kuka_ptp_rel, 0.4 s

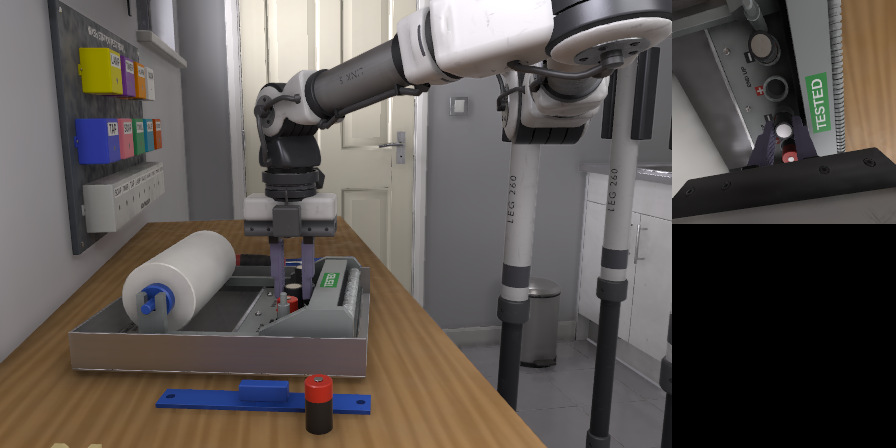R joints -54 103 97 131 84 76 46, 597 -68 65, -1 -1 -100, -85 52 0, 24. Torso joints 675. Base. Camera 861 564 278, -45 -87 -19, -89 46 -1

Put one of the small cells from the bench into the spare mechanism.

PTP_REL {A1 -0.03, A2 0.02, A3 -0.03, A4 0.06, A5 0.02, A6 -0.01, A7 -0.02}
GRIP(39.2)
